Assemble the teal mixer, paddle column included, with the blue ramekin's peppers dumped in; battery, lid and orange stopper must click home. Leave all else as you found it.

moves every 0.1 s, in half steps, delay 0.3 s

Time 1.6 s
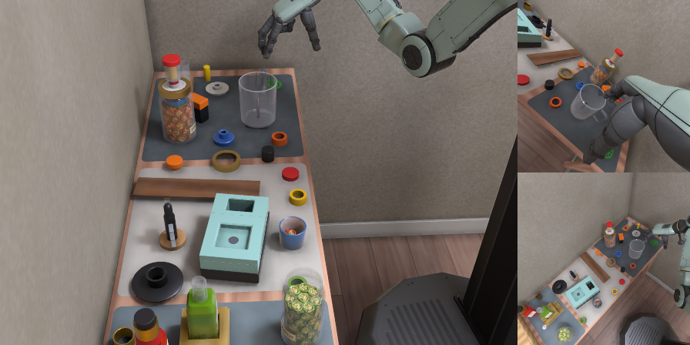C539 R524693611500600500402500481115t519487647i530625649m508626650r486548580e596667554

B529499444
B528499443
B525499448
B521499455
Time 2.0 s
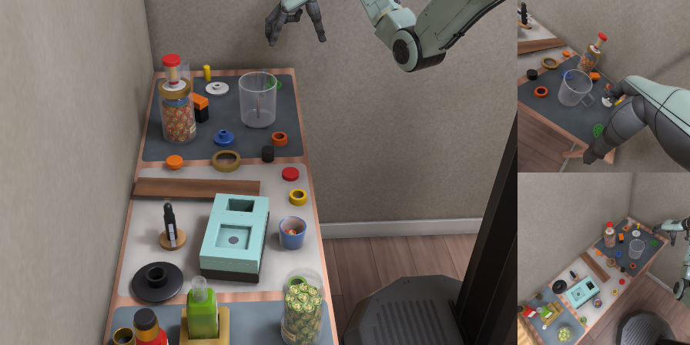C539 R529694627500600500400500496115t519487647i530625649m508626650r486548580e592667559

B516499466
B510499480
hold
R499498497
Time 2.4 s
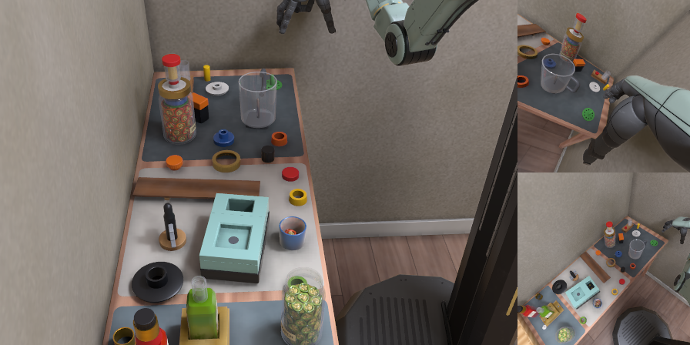C539 R537694642500600500401500512115t519487647i530625649m508626650r486548580e589667566

hold
hold
hold
R484502495500502500500t500502501i500495501m500498500 B500500500
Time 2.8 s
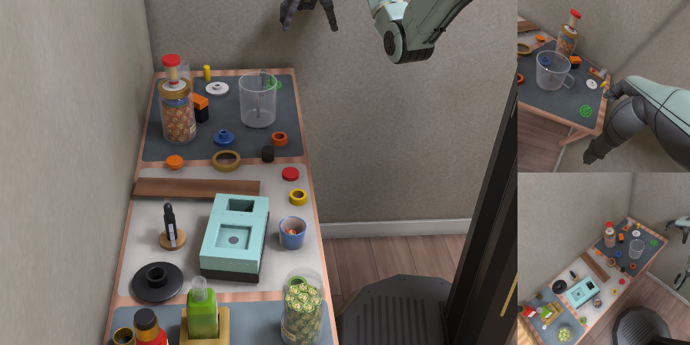C539 R538694644500600500401500514115t519487647i530625649m508626650r486548580e589667567

R466504486500506500500t500505501i500492501m500494500
R447506476500510500500t500508501i500490500m500491500
R427508469500512500500t500511501i500490500m500490500
R412512464500514500500t500510501i500496500m500490500
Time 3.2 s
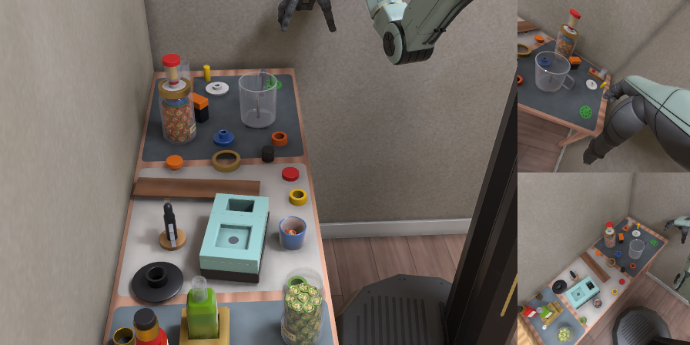C539 R536694643500600500401500515115t519488648i530621650m508624650r486548580e588667567

R404514461500516500500i500496500m500495500
R401512462502518501500t500504498i500496500m500495500
R402512460502518501500t500503498m500496500
R402514460502516501500t500504500i500495500m500493499r500500498
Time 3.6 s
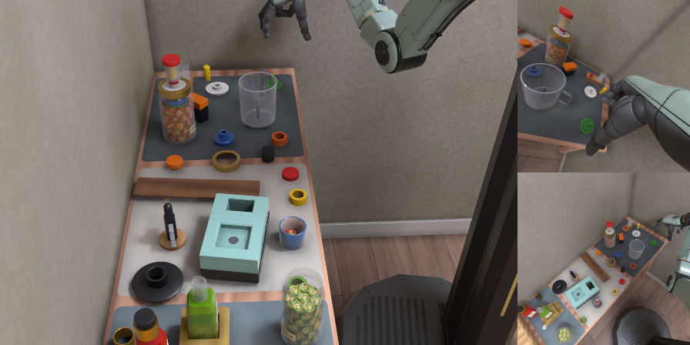C539 R519696636501600499403501525091t520501651i530611650m508612650r486548580e583669561

R402514460502516501500t500499500i501500500m500499500r500500499
R401514459500516500500t499500500
R403516459499516502500i500502500r500500501
R404522457501518503500t500501500
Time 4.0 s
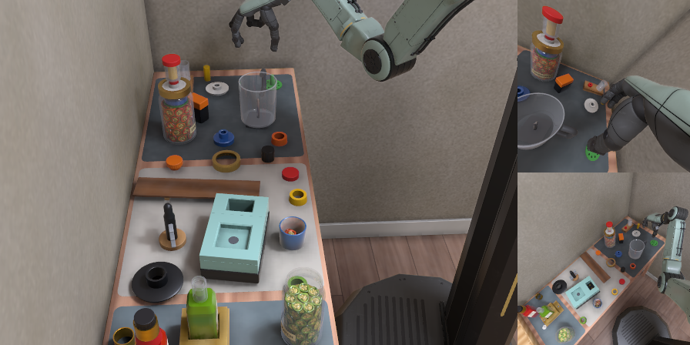C539 R497699628501600500407501537081t520505649i530606650m508606649r486548579e575670555

R409526453503518502500
R416536445503518502500
R426546445502518504500
R442552450501516503500
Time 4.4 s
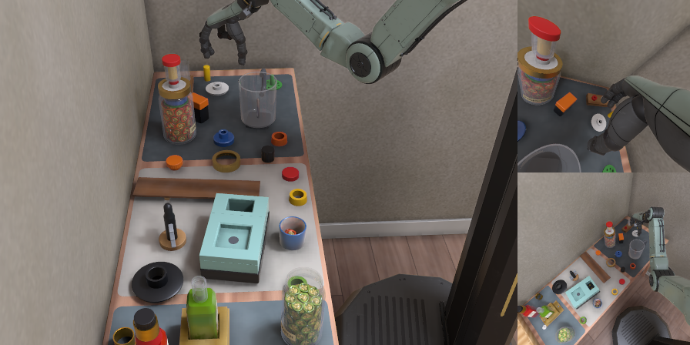C539 R476703618501600499413501549084t519505649i531608650m508608650r486548580e566668551

R455552458501514503500
R472544473501512503500
R487532487502508501500
R496516495502504501500
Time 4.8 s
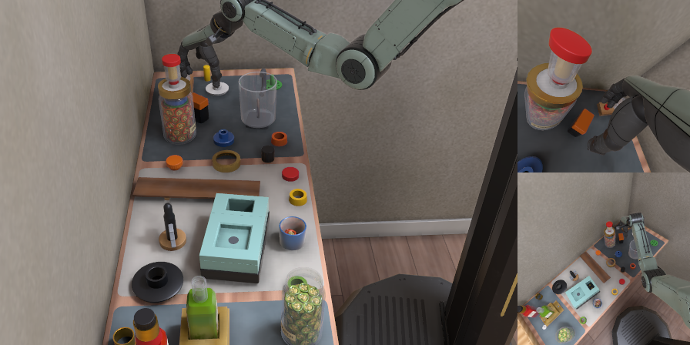C539 R461713607500600500420500560084t519505649i531608650m508608650r486548580e559668545

hold
hold
hold
hold
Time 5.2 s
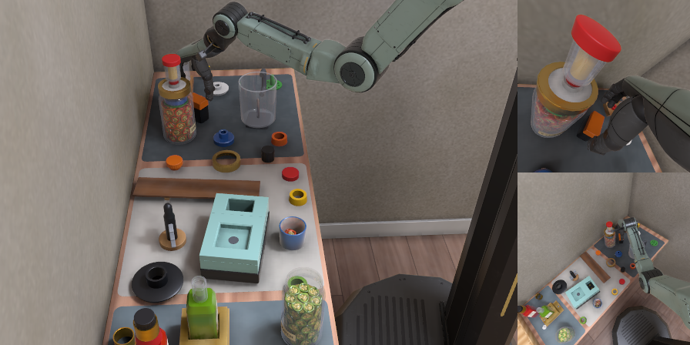C539 R458719604499600501423498564084t519505649i531608650m508608650r486548580e558668542

R502510501500498500500t500502500i500497500m500497500
R502520501t500504500i500496500m500495500
R502530501499498502500i500496500m500495500
R501532503499498502500t500504500i500495500m500495500
R502530501t500503500i500495500m500495500
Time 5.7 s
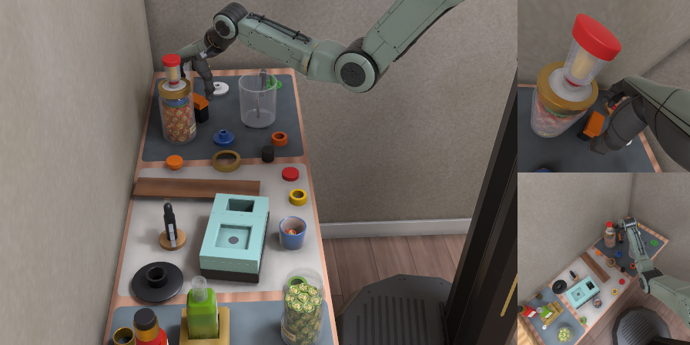C539 R458720604499600501423498564083t519505649i530607650m508607650r486548580e558668542

R500518500t500503500i500495500m500495500
R500508500t500503500i500495500m500495500
Rt500504500i500495500m500495500
Ri500495500m500495500
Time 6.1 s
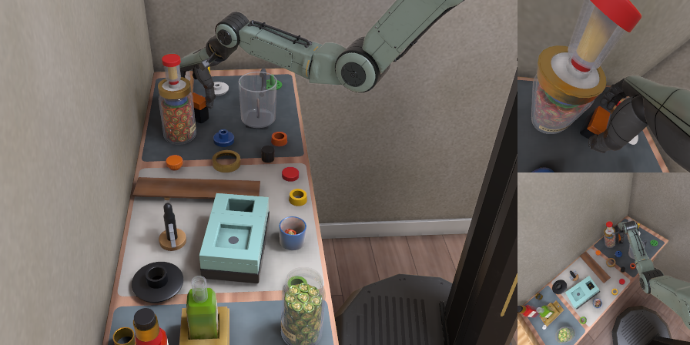C539 R458727604498600500422498563072t519510649i530601650m508600650r486548580e558668543

Rt500504500i500495500m500495500
Rt500504500i500495500m500495500
Rt500504500i500495500m500495500
Rt500504500i500495500m500495500
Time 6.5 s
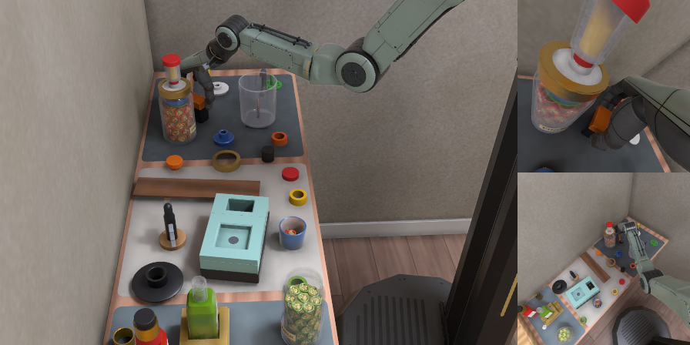C539 R458728604498600501422498563061t519514649i530594650m508594650r486548580e558668543

Rt500500499i500499500m500499500
R500498500t501516498i500493499m500494498r500500498
R503486499t502532494i499486497m500487496r500500496
R507468497500498500500t503543489i498480495m500481493
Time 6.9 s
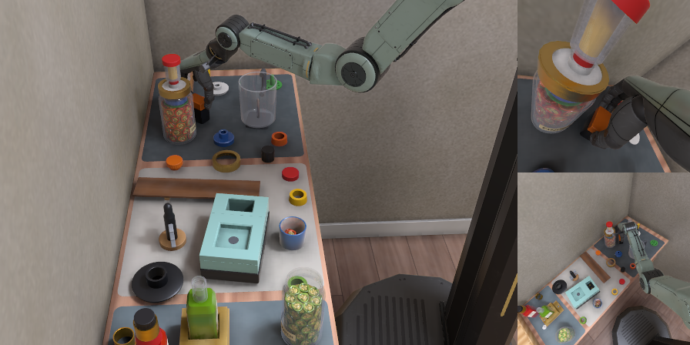C539 R458728604498600501422498563053t519516649i531589650m508588650r486548580e559668543

R522448490r500500496
R539436479499496502500t504543487i498477494m499478492r500500497
R558442461498496503500r500500497
R567454445498496503500r500501497
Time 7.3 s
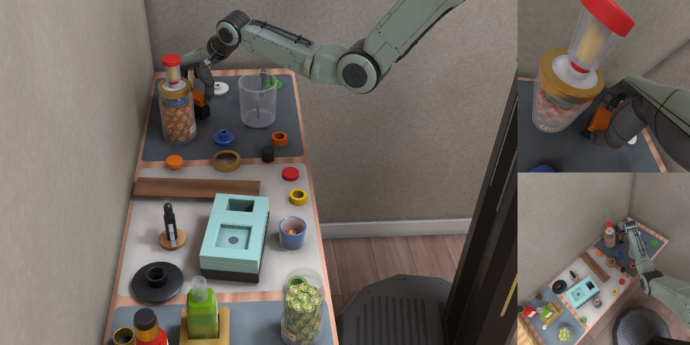C539 R460723604498600501422498562049t519520649i531588650m509588650r487548576e559669542

R564468427496496502500
R556474415496494502500r500501497
R541482403498490499500
R529484398499488497500r500501497
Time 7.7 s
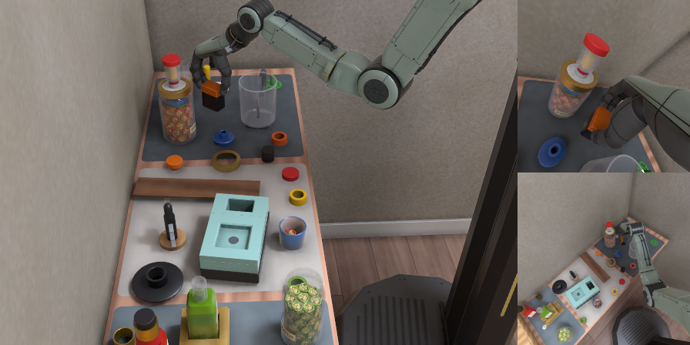C539 R472711595495600500420496560049t519520649i531588650m509588650r486549572e570675536

R519486394499486497500
R516486392499484497500
R511486391499484497500r500502499
R511486391499484497500
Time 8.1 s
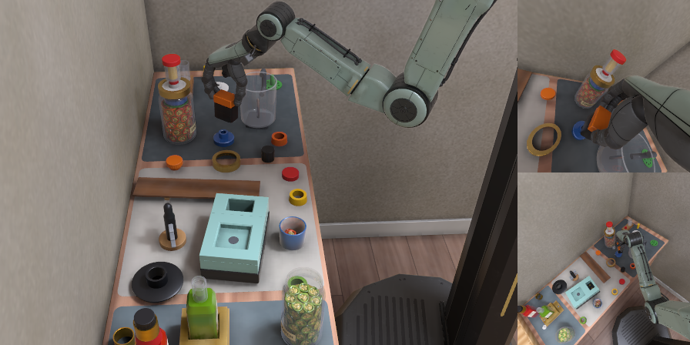C539 R481707574495600500416496554049t519520649i531588650m509588650r486550569e583679525

R511486391499484497500
R511486391499484497500
R508486392498484499500
R509486390498484499500
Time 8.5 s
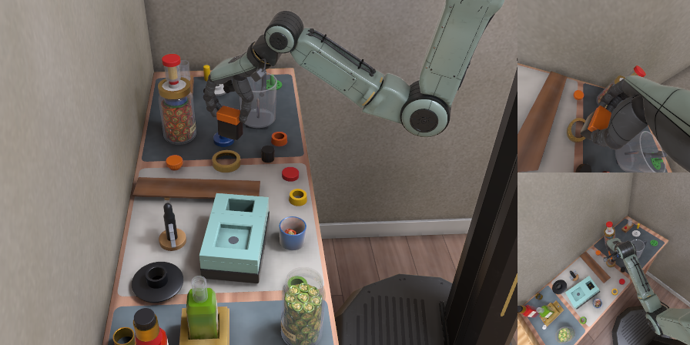C539 R484704550497600500410497544049t519520649i531588650m509588650r486552567e590681519

R509486390498484499500t505542487
R511488391498484499500
R510492393498484499500
R510496393498484499500
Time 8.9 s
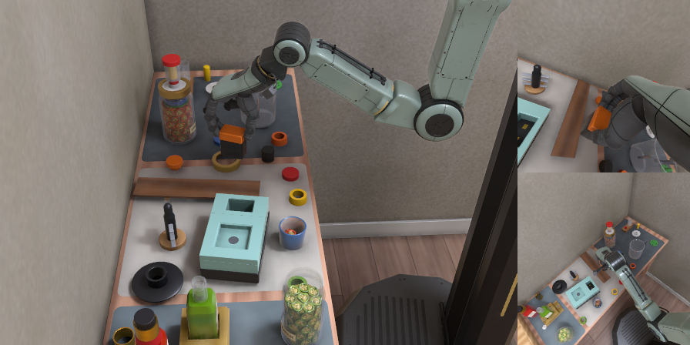C539 R486701527497600501406497533049t519520649i531588650m509588650r486552567e595682516

R510506405498484499500
R508520423498484499500
R505526447498488499500
R502526471498492499500
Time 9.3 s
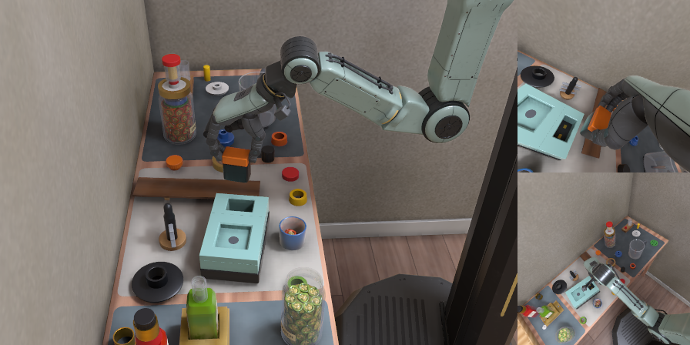C539 R488700504498600500403498522049t520520648i531588650m509588650r486552567e596682514

R500516488
hold
hold
hold
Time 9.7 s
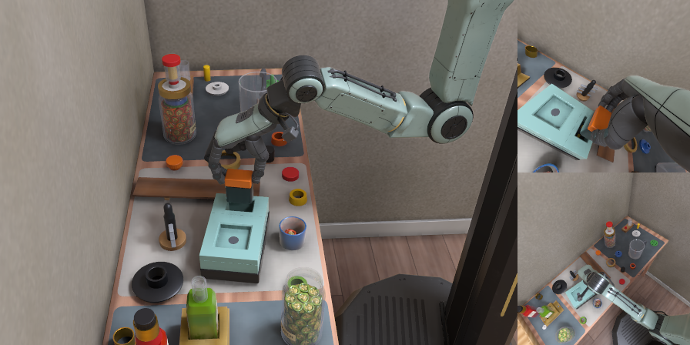C539 R490705494499600500401499514049t520520648i531588650m509588650r486552567e597682514

hold
R499510502499498502500
R499522502501496503500
R502524501501498503500
R502524501
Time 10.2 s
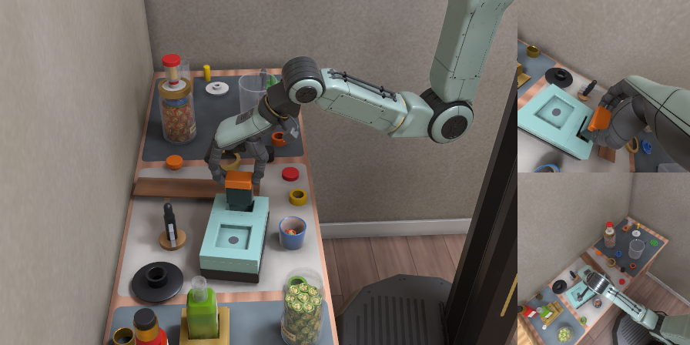C539 R489705494498600500401498514049t520520648i531588650m509588650r486552567e598682514

R500526500
R498530499
R498534499
R499536502
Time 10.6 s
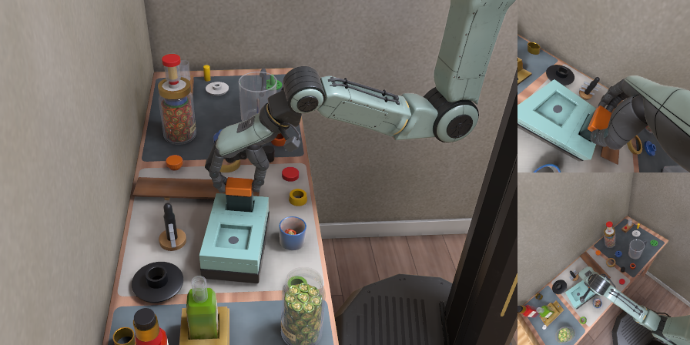C539 R489711494497600500401497513049t520520648i531588650m509588650r486552567e601682515

R499542502
R501550503
R499552502
R500540500
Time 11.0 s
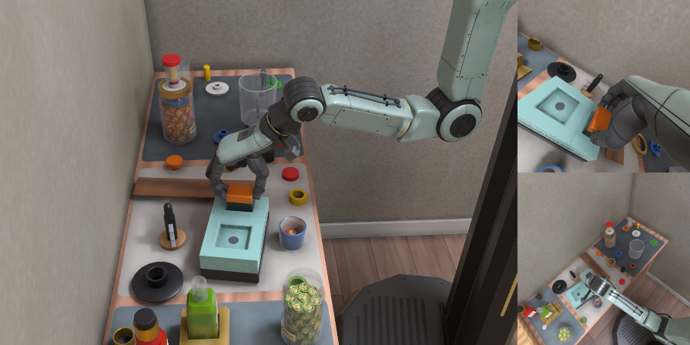C539 R489716493496600500401496513049t520517648i531586649m508586648r486552567e602682515

R503540499
hold
R502540501
hold
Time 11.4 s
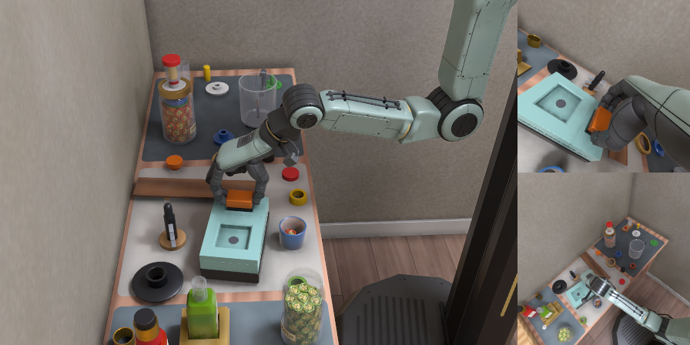C539 R489719494496600499401496513049t519518648i531586649m508586649r486552567e602682515

hold
R503522499
R503508499
R502498501
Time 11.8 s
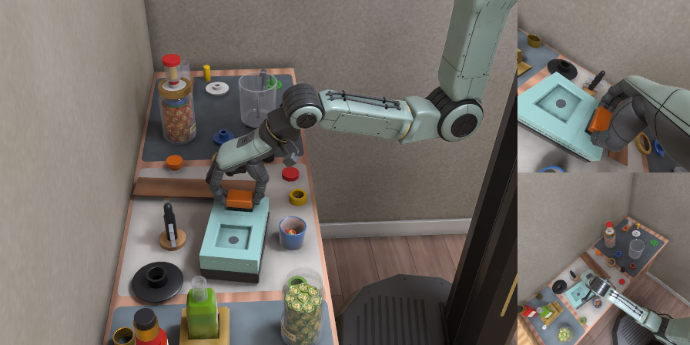C539 R489720494497600499401497513049t519518648i531586649m508586649r486552567e602682515

R502492501
R503492499
Rt504544488m499480493
hold
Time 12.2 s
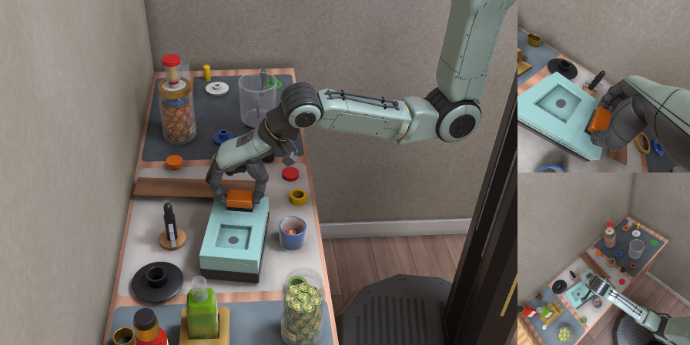C539 R489719494498600500401498513049t520518648i531586650m508586649r486552567e602682515

hold
R500502500t502534493i498484496m499484495
R500508500t501512499i499494499m500494499
Rt501500500i500501500m500501500
R501506498t500499500
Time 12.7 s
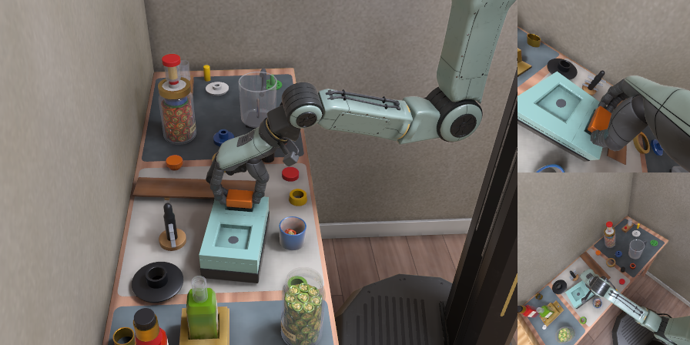C539 R489719494497600500401497513049t520518648i531587650m508587650r486552567e603682515

R501504498i500501500
R502498501t500500499m500501500
R502486501t500498500i500503500m500503500
R502470504t500496500i500507500m500507500r500498503
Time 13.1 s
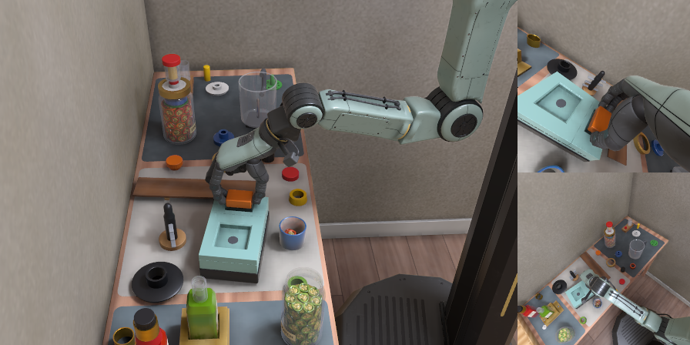C539 R489719494497600500401497513053t520516648i531589650m508588650r486552567e603682515

R502450515500502500500t500495501i500510500m500510500r500497507
R504440535500506500500t500494500i500511500m500511500r500497508
R507450564500508500500t500493500i500510500m500510500r500499507
R512468587500510500500t500492500i500510500m500510500r500499505
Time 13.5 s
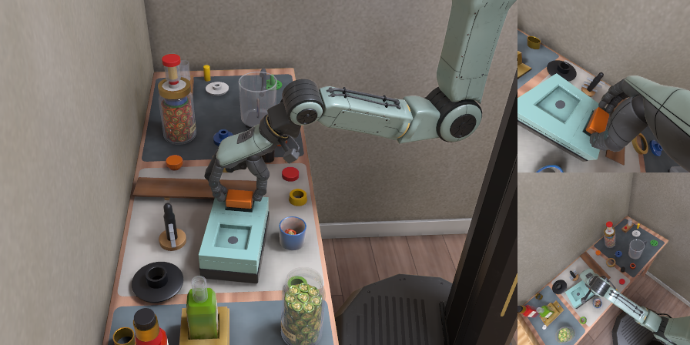C539 R489716494497600500401497513059t520514648i531592650m508592650r486552568e602682515

R511480599501510498500t500491500i500510500m500510500
R512486602503510499500t500490500i500510500m500511500r500500502
R511490603502510501500t500489500i500510500m500511500
R512494602502510501500t500489500i499510500m500511500
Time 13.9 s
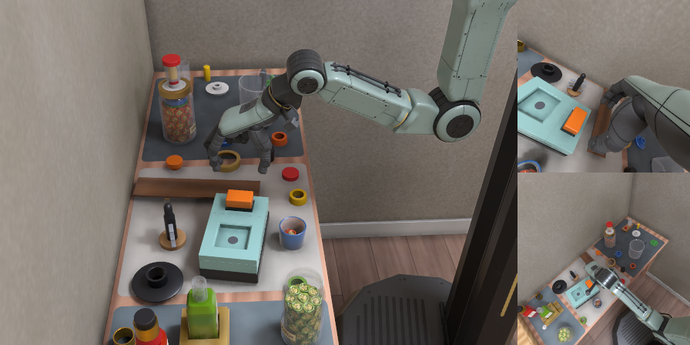C539 R491705507496600500402496518081t519506648i531606650m509606650r487549578e603682515

R510494601503510499500t500491499i499505500m500509500
R509492602503508499500i500505499
R511494603502508501500
R512496602502510501500
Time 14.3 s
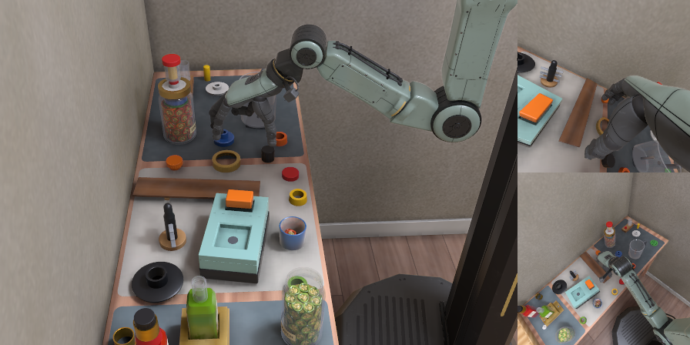C539 R493703530496600500403496525110t519491648i531621650m509620650r486549579e604682515

R512494602503510499500
R511492603503510499500
R509494602500510500500
R510496601502510501500
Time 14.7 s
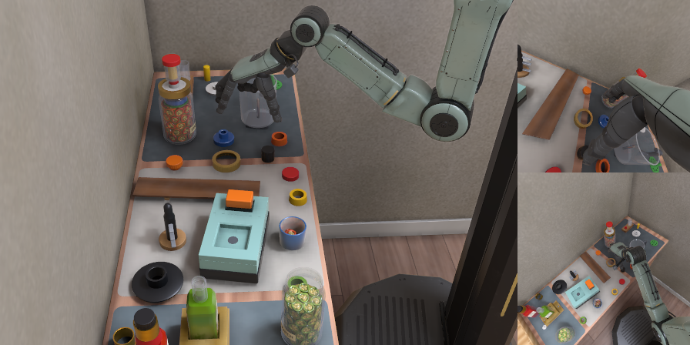C539 R496701552495600500405496532115t519487647i531625649m509625650r486549579e600682516

R512498602503510499500
R511500599503510499500
R510506589502510501500
R508516571502508501500
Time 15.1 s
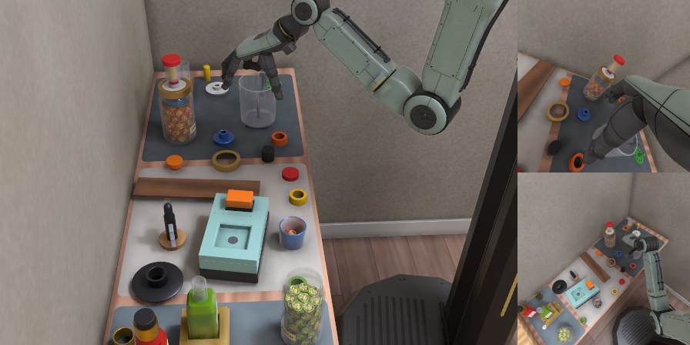C539 R498700575495600501408495538115t519487647i531626649m509625650r486549579e593681522

R504520547503506499500
R504520524503506499500
R502512508
hold
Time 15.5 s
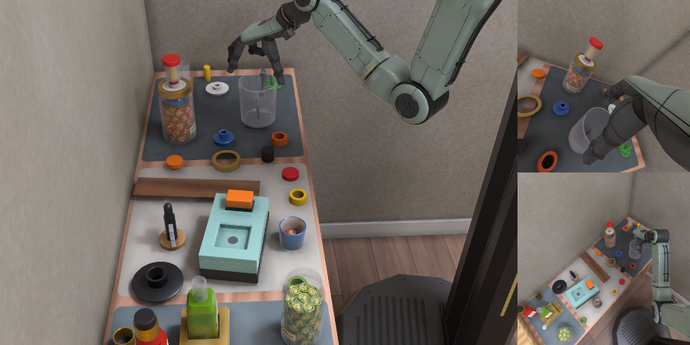C539 R500702595495600501411495544115t519487647i531626649m509625650r486549579e588680529

R498500499500500500500
hold
hold
hold
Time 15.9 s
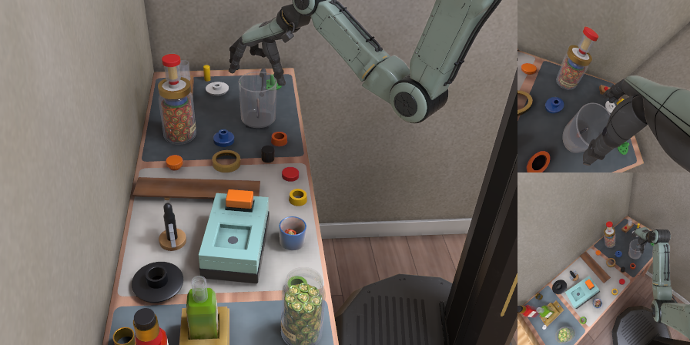C539 R501705598495600502412495547115t519487647i531626649m509625650r486549579e588680529

R501508498t500504501i500497501m500497500
R503518499t500505501i500495501m500495500
R502528501t500505501
R500532500t500506501i500496500m500495500
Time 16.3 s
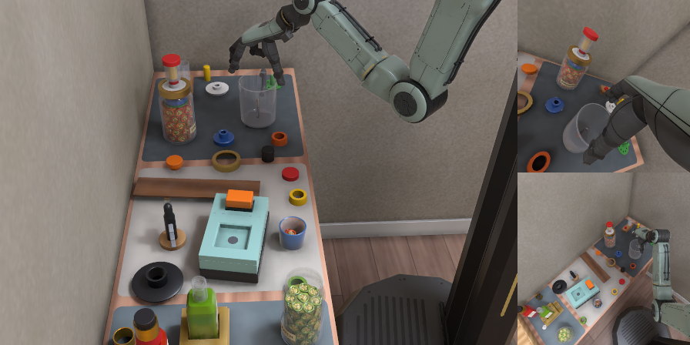C539 R500705598495600502412495547115t519487647i531626649m509625650r486549579e588680529

R501528498t500506500i500496500m500495500
R501520498i500496500m500495500
R500510500t500503500i500496500m500495500
Rt500505500i500497500m500495500
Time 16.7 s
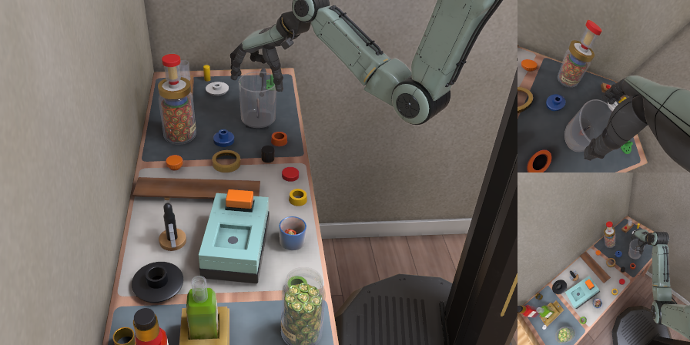C539 R501710598496600502412495547108t520493649i531620650m509620650r486549579e589680528

Rt500506500i500497500m500495500
Rt499500500i500500499m499500500
Rt500516502i500494501m500493500r500500499
Rt501533500i499486501m500485499r500500496
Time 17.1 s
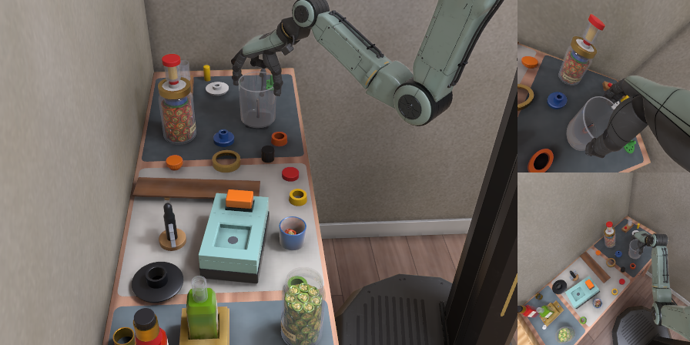C539 R501713598495600502412495547096t520498648i531614650m508614650r486549579e590680527

R500496500t502546496i499479501m500477497
R498484499502498501500t502544496i498479501m499477498r500500496
R499468494502496501500t502544496i498478501m499476498r500500497
R499452483500488500500r500500497
R498444466500478500500r500501497
